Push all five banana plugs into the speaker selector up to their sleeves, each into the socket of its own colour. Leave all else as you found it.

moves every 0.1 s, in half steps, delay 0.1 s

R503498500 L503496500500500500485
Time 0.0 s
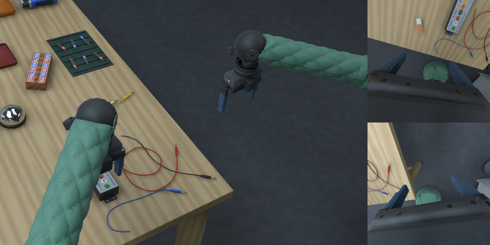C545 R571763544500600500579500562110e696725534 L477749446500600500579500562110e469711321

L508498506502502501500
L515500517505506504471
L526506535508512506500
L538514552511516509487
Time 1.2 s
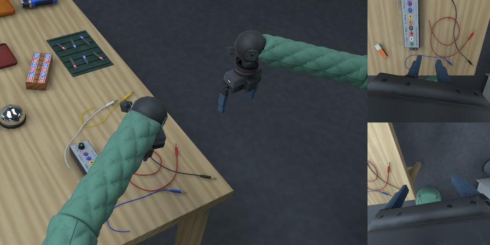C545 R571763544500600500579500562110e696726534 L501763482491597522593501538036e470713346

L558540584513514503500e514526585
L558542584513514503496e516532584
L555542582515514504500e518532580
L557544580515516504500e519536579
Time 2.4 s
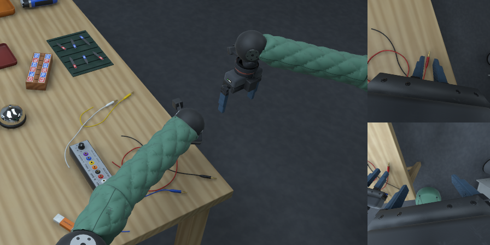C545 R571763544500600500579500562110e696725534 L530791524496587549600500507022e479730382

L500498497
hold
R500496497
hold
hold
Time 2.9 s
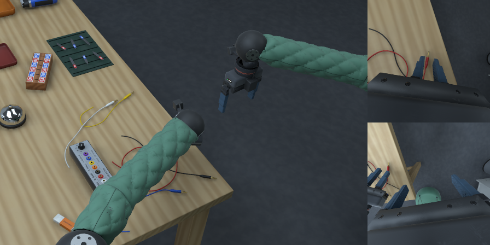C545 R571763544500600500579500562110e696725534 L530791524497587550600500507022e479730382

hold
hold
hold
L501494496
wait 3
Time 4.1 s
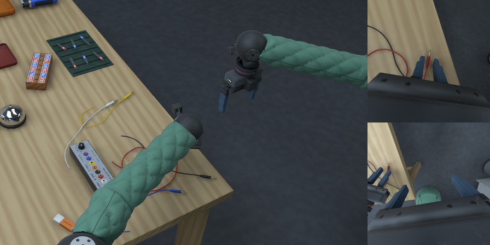C545 R571763544500600500579500562110e696725534 L530795524497587550600500507022e479732382

L501508498
hold
hold
L500496497502500501478
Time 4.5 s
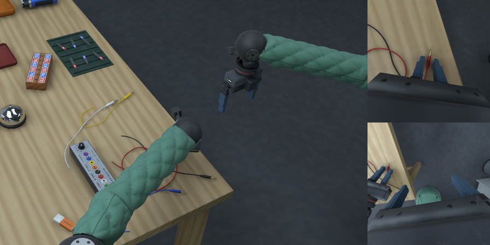C545 R571763544500600500579500562110e696725534 L530798524497587550600500507022e479734382

hold
hold
hold
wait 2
L498482496498496499500
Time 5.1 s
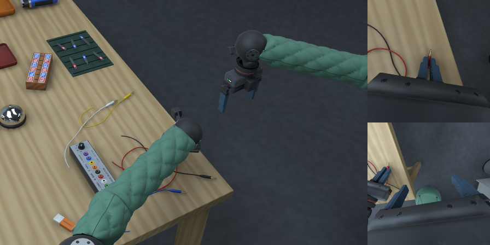C545 R571763544500600500579500562110e696725534 L530798524496586550600501507007e479734382

L497468495494494498500e507486513
L492458491487488497500e513474523
L489460489481482498500
L483462486477476497500
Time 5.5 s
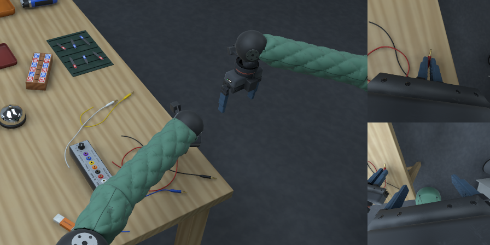C545 R571763544500600500579500562110e696725534 L528792523494590544599500513007e479730383

L478468483474474495500
L475468480473472492500
L473472479473472492500
L470474477475472490500
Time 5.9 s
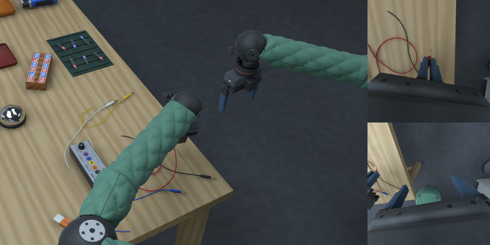C545 R571763544500600500579500562110e696725534 L524786520492596526595499532007e482724387

L469474475475472490500e514490524
L465478473474474487500e510494516
L464480472476474486500
L461480469477472484500
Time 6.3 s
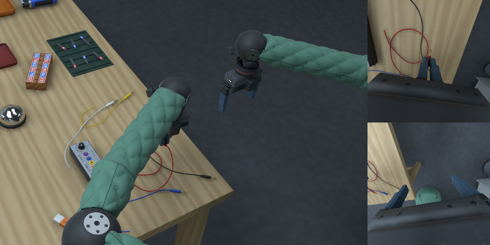C545 R571763544500600500579500562110e696725534 L517782515497600507587500550007e484720389

L462482470478474485500
L461484469478474485500
L459486468478472483500
L458488467479472481500e501516506
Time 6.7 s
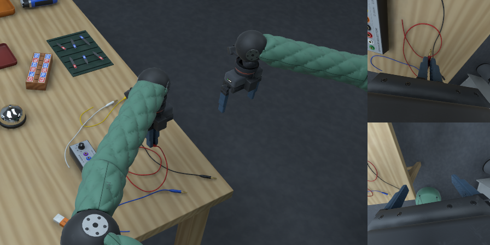C545 R571763544500600500579500562110e696725534 L509779509508599491575500566007e483721389

L456490465480474480500e499518502
L458490467483474479500e497522500
L458494467483474479500
L458494467485472478500
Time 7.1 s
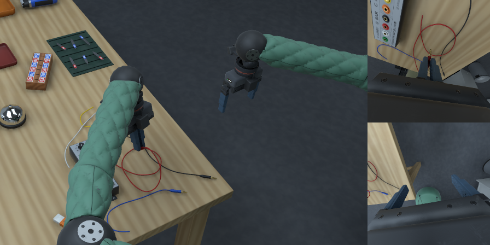C545 R571763544500600500579500562110e696725534 L500777503525595481561500579007e482723386

L459494468485472478500
L461496469487474477500
L459498468487474474500
L462498470490474474500e495532493
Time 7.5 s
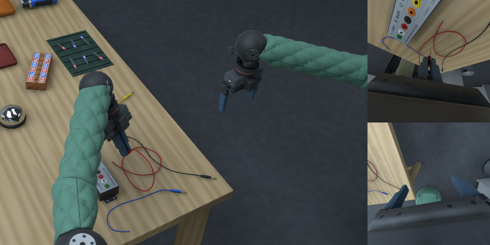C545 R571763544500600500579500562110e696725534 L491777497544587478544500590007e479728382

L464500472490472474500
L467502474491472475500
L469502475493472474500
L473502476495474473500
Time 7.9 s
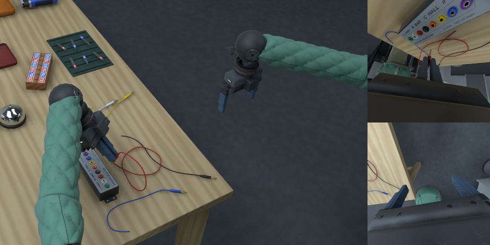C545 R571763544500600500579500562110e696725534 L483777491564575484525500597007e476733376

L475504477495474473500
L478504480495474473500
L481504485498474473500
L484506488500476477500e496538489
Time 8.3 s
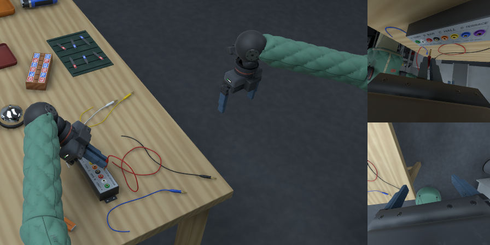C545 R571763544500600500579500562110e696725534 L478779487579561495507500600007e473741369

L487508487500480480500e497532490
L493506492501486486500
L497506495502492491500
L501502498500496497500
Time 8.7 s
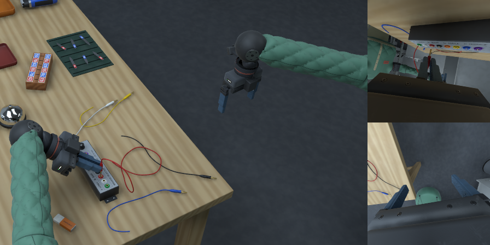C545 R571763544500600500579500562110e696725534 L475781485586550506493500600007e471746362

hold
L503498500500500500500
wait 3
L502496497
hold
hold
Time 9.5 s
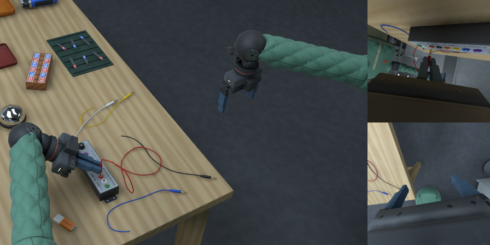C545 R571763544500600500579500562110e696725534 L475782485587550506493500600007e471747362

hold
hold
L503498500
L504498501
L504496501
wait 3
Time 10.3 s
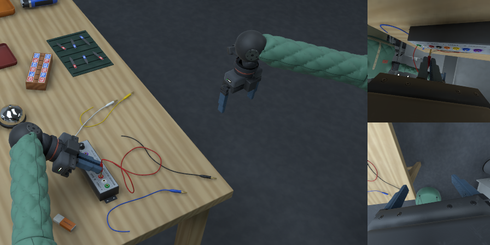C545 R571763544500600500579500562110e696725534 L475781486587550506493500600007e471747362

L501498498
L500500500
L500504500
L503508500499500502500
L504510498
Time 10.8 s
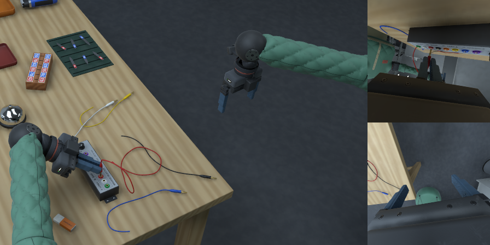C545 R571763544500600500579500562110e696725534 L475783486587550506493500600007e471747362

L503510500
hold
hold
hold
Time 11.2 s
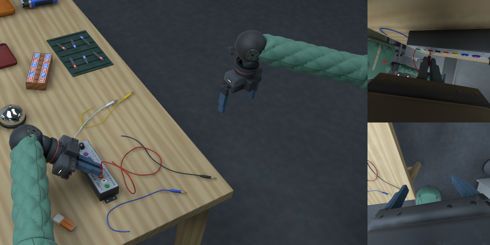C545 R571763544500600500579500562110e696725534 L475784486586550506493501600007e471748363

L501506498
L501510498500500503500
L501514498
L503510500500500503500
L503514500
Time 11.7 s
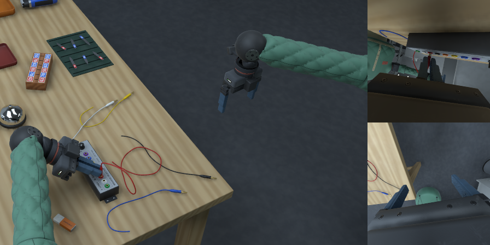C545 R571763544500600500579500562110e696725534 L475786486586550506493500600007e471749363

L503518500499500504500
hold
hold
hold
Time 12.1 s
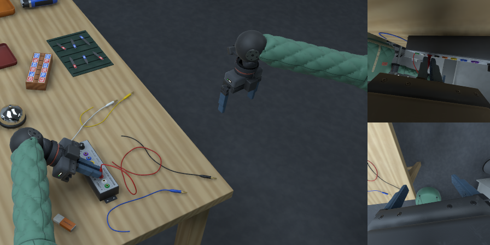C545 R571763544500600500579500562110e696725534 L475787486586550506493500600007e471750363

hold
L503504500500498503513
L503500500
hold
L501492498500500503500
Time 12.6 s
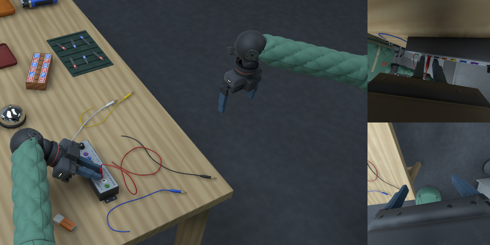C545 R571763544500600500579500562110e696725534 L475788486586551506492500600020e471750363

L491482495
L481474495e508492529
L468466495e510486533
L462462496
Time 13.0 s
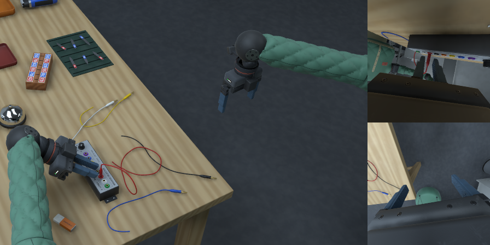C545 R571762544500600500579500562110e696725534 L472785485585551506492500600020e471748363

L467466497
L480476497
L491486498
hold
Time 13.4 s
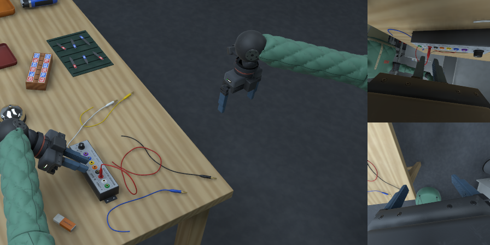C545 R571763544500600500579500562110e696725534 L466779485585552506492500600020e472745365

hold
hold
L498482499
L494462498
L500438500501502506500
